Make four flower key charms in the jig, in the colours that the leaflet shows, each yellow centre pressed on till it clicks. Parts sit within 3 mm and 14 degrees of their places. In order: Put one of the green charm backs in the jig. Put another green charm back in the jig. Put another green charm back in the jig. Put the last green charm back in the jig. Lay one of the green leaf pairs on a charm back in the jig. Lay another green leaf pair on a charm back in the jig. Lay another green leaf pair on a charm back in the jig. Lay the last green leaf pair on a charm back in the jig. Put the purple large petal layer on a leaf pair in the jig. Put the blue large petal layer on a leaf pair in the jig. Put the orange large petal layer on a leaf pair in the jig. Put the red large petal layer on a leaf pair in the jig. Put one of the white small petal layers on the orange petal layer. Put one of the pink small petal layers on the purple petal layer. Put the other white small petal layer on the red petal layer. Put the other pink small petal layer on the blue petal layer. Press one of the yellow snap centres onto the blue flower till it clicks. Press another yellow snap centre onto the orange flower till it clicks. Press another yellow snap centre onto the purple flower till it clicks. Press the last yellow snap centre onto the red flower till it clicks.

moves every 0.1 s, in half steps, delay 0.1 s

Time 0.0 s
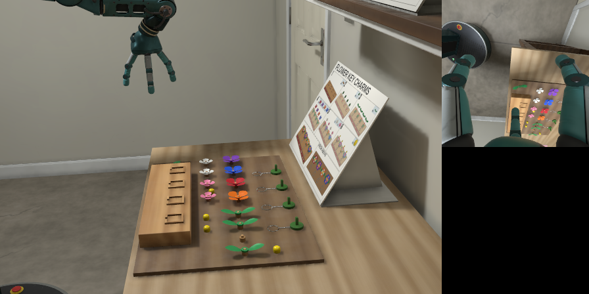C521 R440593634500600500593500464148t500416653i573542653m427542653e395519610

hold
R501500497500502500500
R508504486497508499500
R519512465494518496500e501518480
R532522438491532493500e498530467
R540528414487546490500e501544452
R544532391485558489500
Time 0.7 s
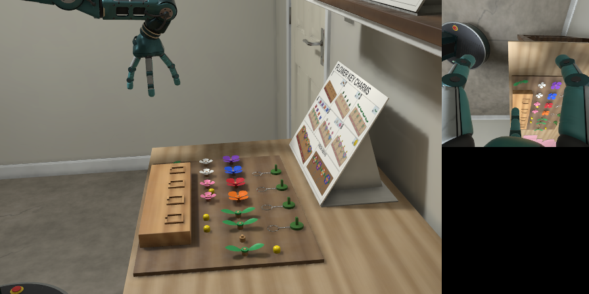C521 R445596625503600495586494449148t500416653i573542653m427542653e395524603

R540536371482570488500
R533538352482582488500
R519540338485592489500
R503538330489598487500
R483536329490604487500
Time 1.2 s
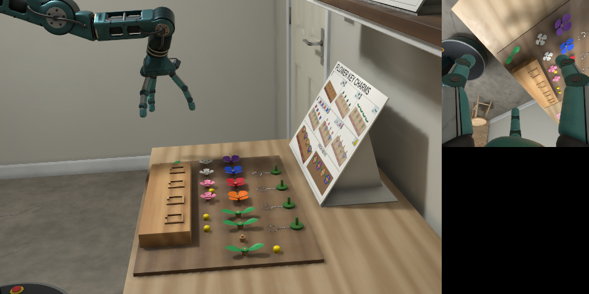C521 R453605588502597478532478408148t500416653i573542653m427542653e390541583

R465534333495606487500
R452528347500606489500
R440524362504606488500
R437518381506600487500
R432514398509594486500
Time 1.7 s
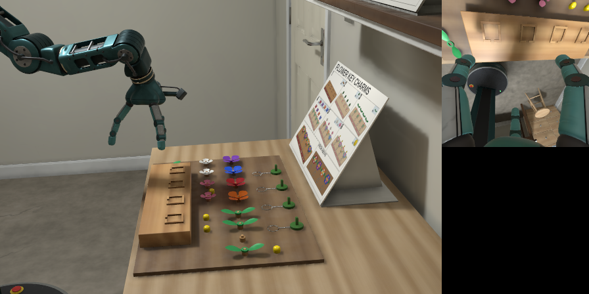C521 R443612552492597479450478416148t500416653i573542653m427542653e376556568

R436508413511584485500
R441504431513572484500
R451500446512560487500
R461498459510550487500
R472498472507536491500
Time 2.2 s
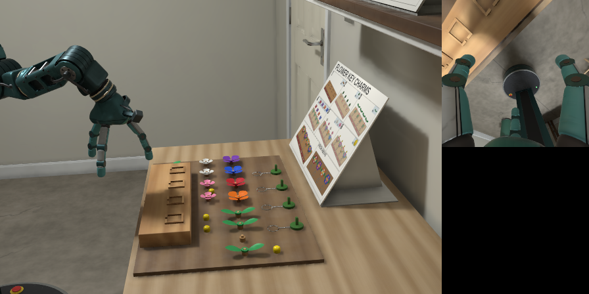C521 R428614531496600496405495469148t500416653i573542653m427542653e358569561

R481498484504522494500
hold
hold
hold
B501500498
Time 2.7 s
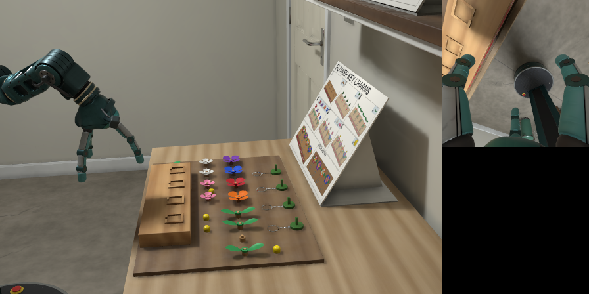C521 R424613527500600500401500486148t500416653i573542653m427542653e353572561

R500500500 B508500491
B520500479
R503502497 B534499464
R506506493 B546498451
B555497442
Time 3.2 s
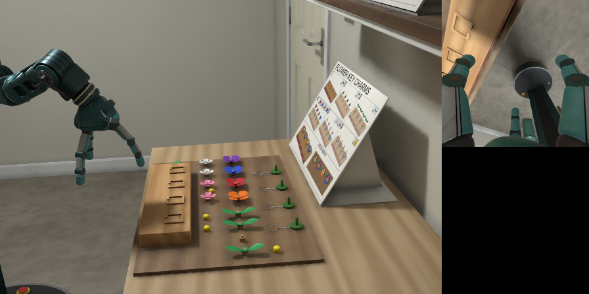C521 R427613515500600499400500493148t500416653i573542653m427542653e361572551

B563496435
R500502496500502500500 B566496431
B567496430
B566496432
B562496435
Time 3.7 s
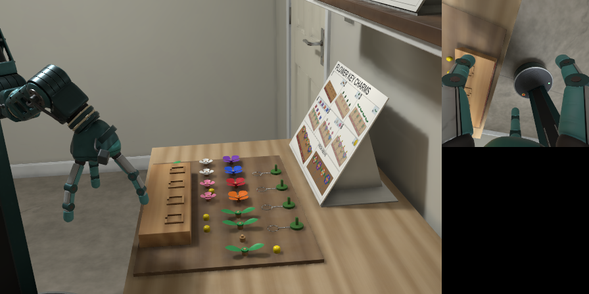C521 R434613470500600500402500518148t500416653i573542653m427542653e378572521

B554497443
R499498501 B545498454
B534499466
R496494507 B521499478
R499496507 B508499493
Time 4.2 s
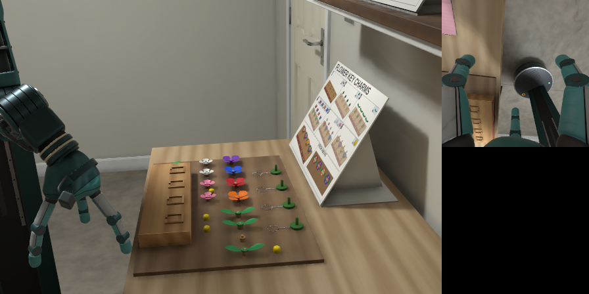C521 R432614437500600500406500535148t500416653i573542653m427542653e385572500

R499496507500498500500 B504499508
B507500522
R502498501 B513500536
R507504498 B518500549
B522501560
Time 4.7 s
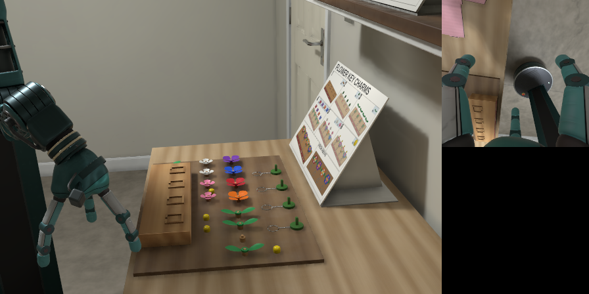C521 R439613440500600500404500530148t500416653i573542653m427542653e390572499

B526501570
R503500503 B529502577
B530502581
B531502583
B531502582
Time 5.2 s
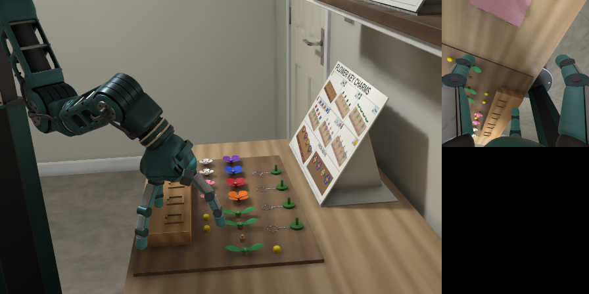C521 R475613455500600500400500506148t500416653i573542653m427542653e413572502

B530502579
B526502573
B523502564
B520501553
B515501538
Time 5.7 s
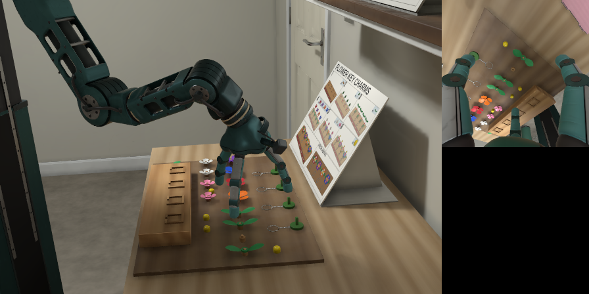C521 R510614484500600500403500478148t500416653i573542653m427542653e438572512

R497498497 B510500525
B505500512
R497498497
hold
R498498498
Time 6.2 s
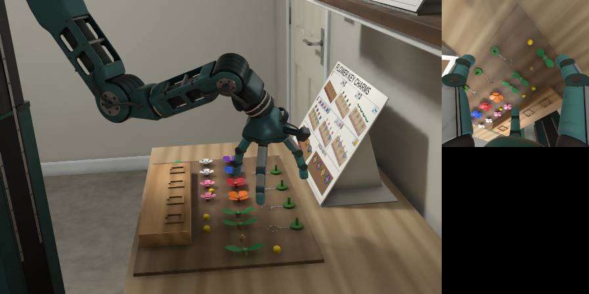C521 R517614492500600500404500471148t500416653i573542653m427542653e442572514

hold
hold
hold
hold
hold
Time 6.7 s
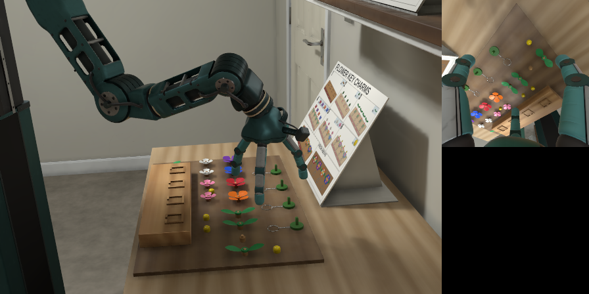C521 R517613491500600500404500472148t500416653i573542653m427542653e442572514

Rt500505500i496498500m504498500
Rt500511500i491495500m509495500
R502500502t500512500i490494500m510494500
Rt500509500i491495500m509495500
Rt500506500i491495500m509495500
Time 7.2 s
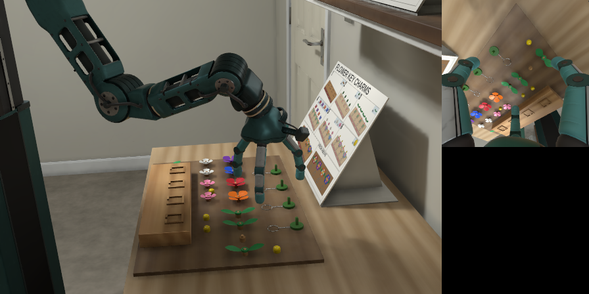C521 R516613491500600500404500472133t500426653i565537653m435537653e442572514

Rt500505500i491495500m509495500
Rt500505500i491495500m509495500
Rt500506500i491495500m509495500
Rt500507500i490494500m510494500
Rt500508500i490494500m510494500
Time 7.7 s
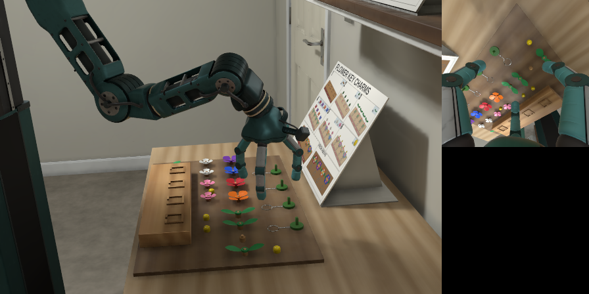C521 R517613491500600500404500472107t500435653i552530653m448530653e442572514

Rt500508500i490494500m510494500
Rt500508500i490494500m510494500
Rt500508500i490494500m510494500
Rt500508500i489494500m511494500
Rt500510500i489494500m511494500
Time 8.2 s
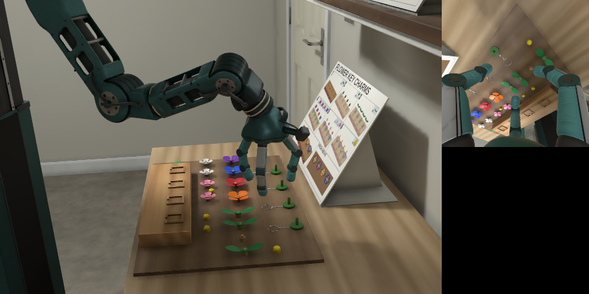C521 R517613491500600500404500472073t500448653i536521653m464521653e442572514

Rt500512500i489494500m511494500
Rt500512500i489493500m511493500
Rt500513500i489493500m511493500
Rt500513499i489494499m511494499
Rt500513499i494497499m506497499
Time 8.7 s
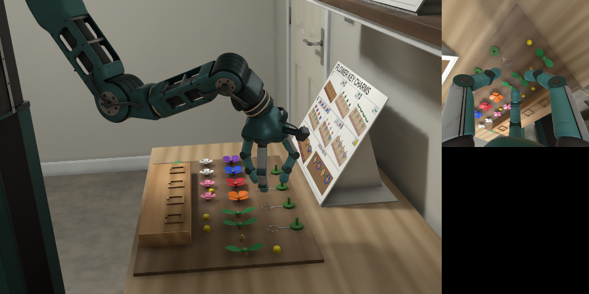C521 R517613491500600500404500472037t500466653i520512653m480512653e442572514

Rt500513500i496498500m504498500
Rt500511500i498499500m502499500
Rt500501499i494497498m506497498
Rt500501500i499499500m501499500
R502500500t500501499i499499499m501499499
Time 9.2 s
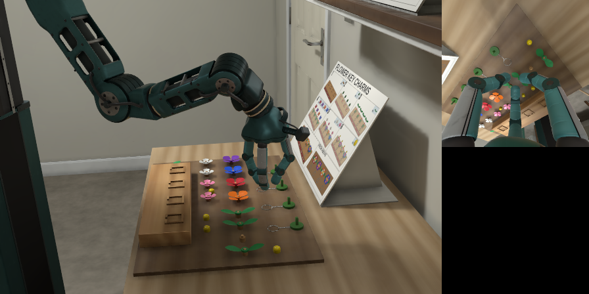C521 R517613491500600500404500472017t500480652i513508652m487508652e442572514

R504500501t500507499i496498498m504498498
R509500502t500501500i501501500m499501500
R511500504i501500500m499500500
R513500505t500499501i503502502m497502502
R513500505t500501501
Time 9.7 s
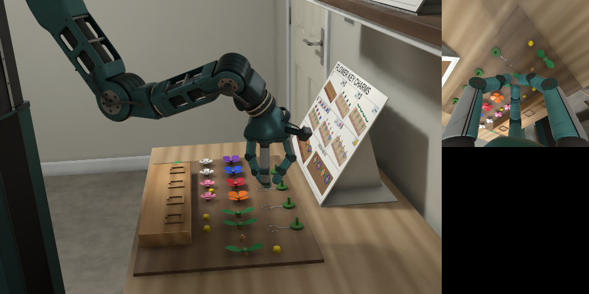C521 R518613492500600500404500472015t500482652i513507651m487507651e444571514

R512500506
R511498504
R513498503
R513500505
R513500505
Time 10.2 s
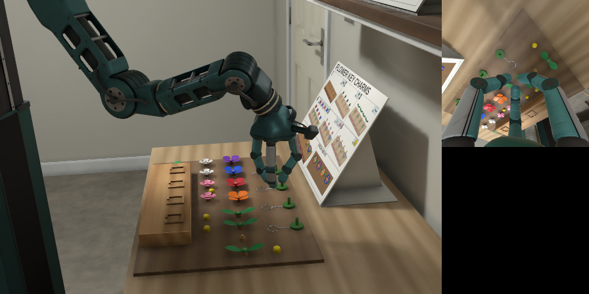C521 R522613493500600500404500472016t500483653i514508653m486508653e446569514

R512500506
R512500506
R513500503
R513500503
R513500503
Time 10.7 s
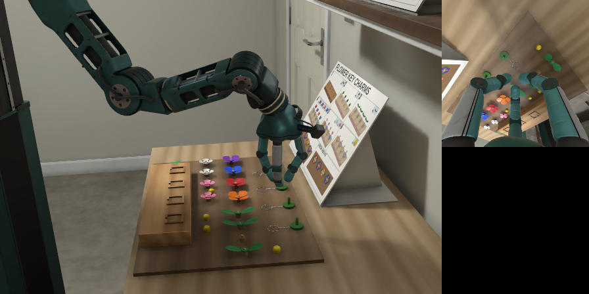C521 R525613494500600500404500472016t500483653i514508653m486508653e448568514

R512500506
R512500506
R512500506
R513498503
R513502503
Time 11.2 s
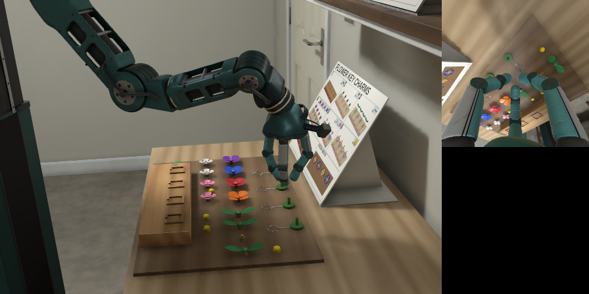C521 R528613495500600500404500472016t500483653i514508653m486508653e450566514

R513510503
R512522506
R512536506
R513550505
R513562503
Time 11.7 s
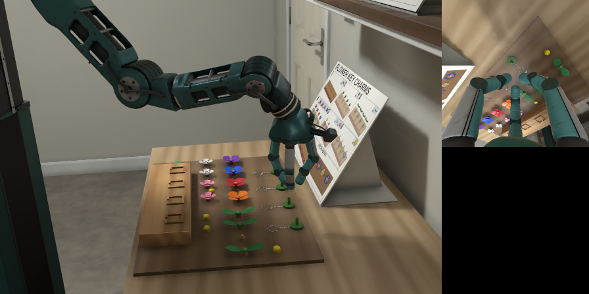C521 R531619497499600500404499472016t500483653i514508653m486508653e453564514

R509564504
R507558503
R506542501
R502524502
R500512502
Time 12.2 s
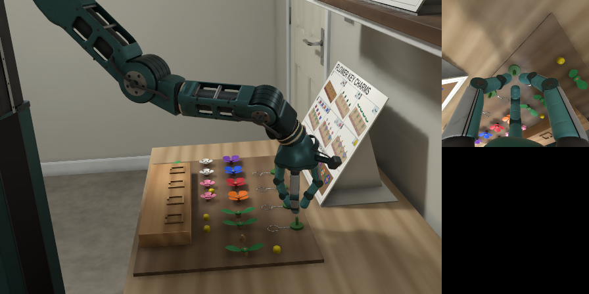C521 R533633497499600500404499472016t500483653i514508653m486508653e456561514

hold
hold
hold
hold
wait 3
R500508500
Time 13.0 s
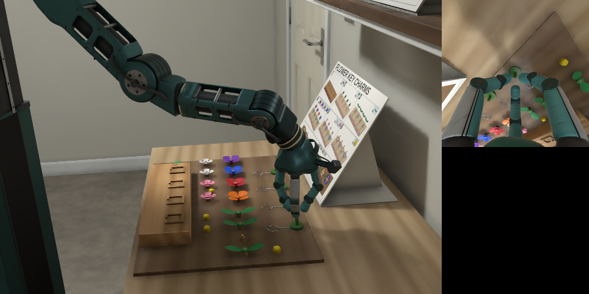C521 R533634497500600500404500472016t500483653i514508653m486508653e456561514

R500516500
R500524502
R502528502
R500524502
R500516500
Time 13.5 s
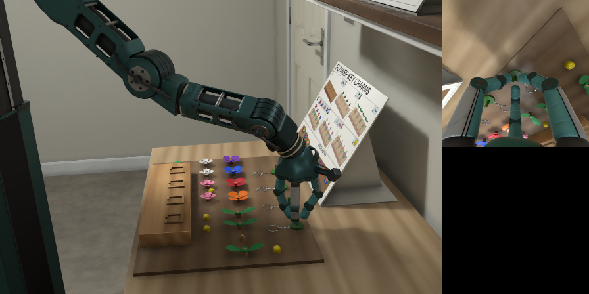C521 R534639497500600500404500472016t500483653i514508653m486508653e459558513

hold
hold
hold
Rt500506500i495497500m505497500
hold
Rt500506500i495497500m505497500
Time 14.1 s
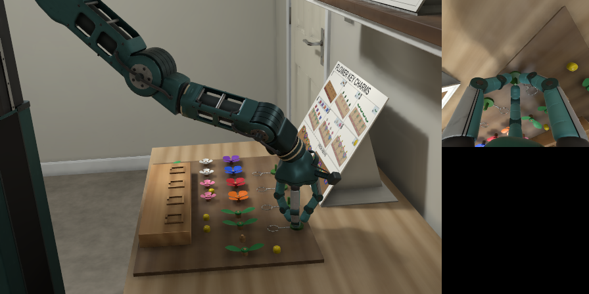C521 R534640497500600500404500472012t500486653i513507653m487507653e459558513

Rt500506499i495497499m505497499
Rt500506500i495497500m505497500
Rt500502499i497498498m503498498
Rt500505497i493496495m508496495
Rt500505496i492495494m509495494
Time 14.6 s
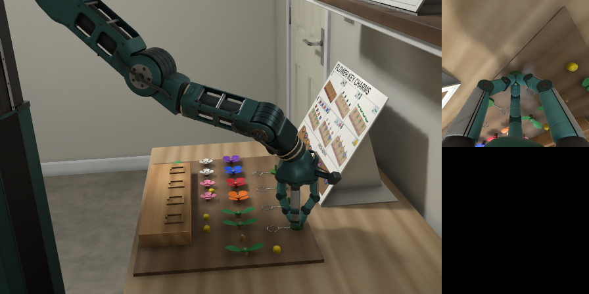C521 R534640497500600500404500472004t500491654i509505654m490505654e459558513

R500500500
R500494500i493496496
R498484500
R494472499m508496496
R478462501500498500500
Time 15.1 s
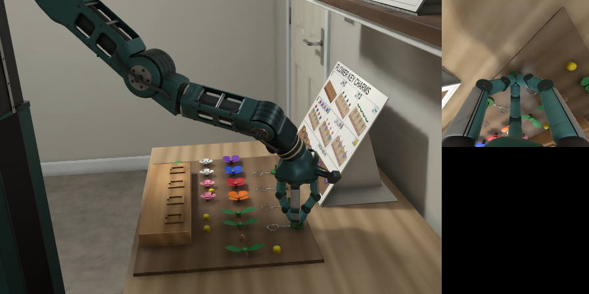C521 R533638498500600500404500472003t500491652i508505652m491505653e457561514

R453456500
R429456502
R408462500
R393472499
R389486500
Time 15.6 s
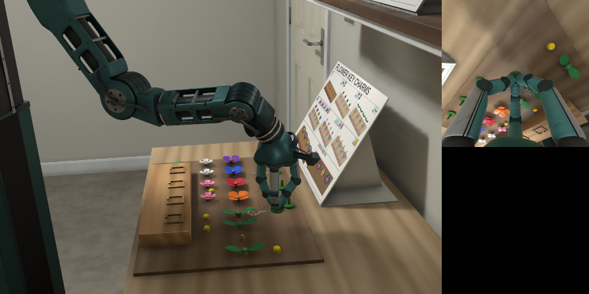C521 R520628498501600500404500471003t500491652i508505652m491505653e442573517

R390496502
R392502502500498502500
R392502502
R389502500
R393504499
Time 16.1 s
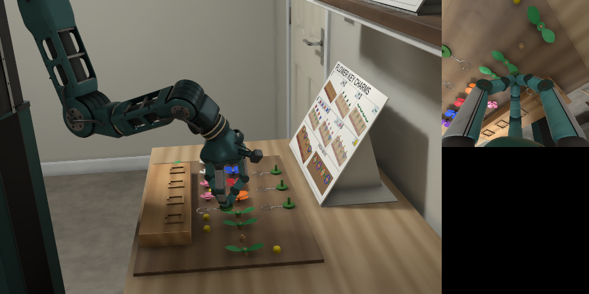C521 R489626498501600500405501470003t500491652i508505652m491505653e414584525

R404508501
R418512502500498502500
R439514501
R459514499
R480510500
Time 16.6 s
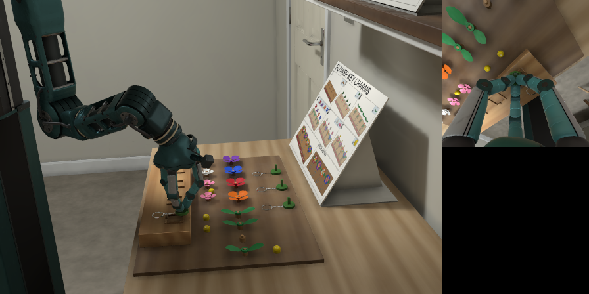C521 R469628498501600500405501469003t500491652i508505652m491505653e402586532

R492506500
hold
hold
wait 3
R498500500500502500500i493497497m508495495
R496502501500504500500
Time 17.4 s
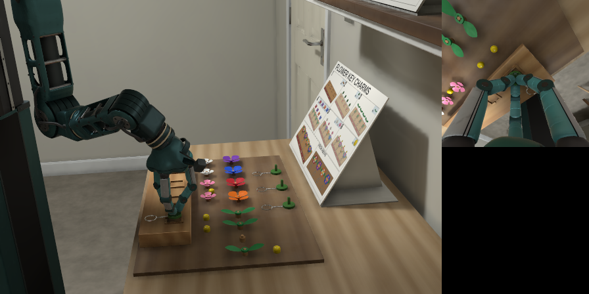C521 R466630498500600500405500469003t500491652i508505652m491505653e400586534

R496504501500504500500
R498504500
R500506500
R502506500
R502506500
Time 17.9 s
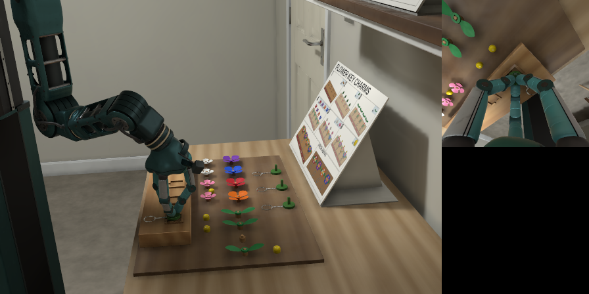C521 R466631498500600500404500471003t500491652i509505653m491505653e399586534

R500506500
hold
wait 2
Rt500502499i496498498m504498498
Rt500501500i499500500m501500500
Rt500499500i501501500m499500500
